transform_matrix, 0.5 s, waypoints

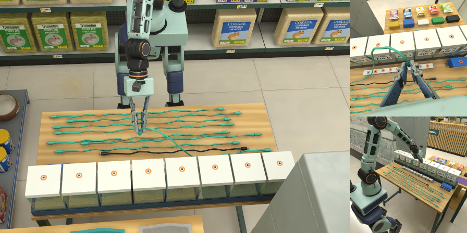R 621 -71 1057, 62 -1 -79, 12 -99 10, 12. Camera 1407 -89 2280, -56 10 -82, 9 99 6
matrix: 0.777 0.121 0.617 0.621 0.160 -0.987 -0.008 -0.071 0.609 0.105 -0.787 1.057; gripper: 0.012

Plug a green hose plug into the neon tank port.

matrix: 0.708 0.007 0.706 0.703 0.007 -1.000 0.003 -0.051 0.706 0.002 -0.708 1.071; gripper: 0.006
